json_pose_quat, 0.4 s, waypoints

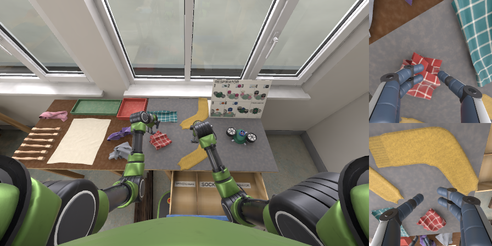R 485 -60 882, 1 14 -99, -100 6 0, 27, tips 0 -22 146, 12 21 147, -12 21 147. L 569 212 837, 0 1 -100, 84 -54 0, 27, tips 0 23 145, 12 -21 147, -12 -21 146. Base. Head 0 57. Camera 103 1 1651, 54 0 -84, 0 -100 0
{"right": {"position": [0.485, -0.060, 0.882], "rotation": [0.051, -0.685, 0.725, 0.048], "gripper": 0.027, "thumb": [0.000, -0.022, 0.146], "index": [0.012, 0.021, 0.147], "middle": [-0.012, 0.021, 0.147]}, "left": {"position": [0.569, 0.212, 0.837], "rotation": [0.004, -0.877, -0.481, -0.002], "gripper": 0.027, "thumb": [0.000, 0.023, 0.145], "index": [0.012, -0.021, 0.147], "middle": [-0.012, -0.021, 0.146]}, "base": [0.000, 0.000, 0.000], "head": [0.002, 0.999]}

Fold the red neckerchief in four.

{"right": {"rotation": [0.051, -0.686, 0.724, 0.047], "thumb": [0.000, -0.023, 0.145], "index": [0.012, 0.021, 0.146], "middle": [-0.012, 0.022, 0.146]}, "left": {"position": [0.569, 0.201, 0.814], "rotation": [0.062, -0.953, -0.278, -0.098], "thumb": [0.000, 0.023, 0.146], "index": [0.012, -0.022, 0.147], "middle": [-0.012, -0.022, 0.146]}}
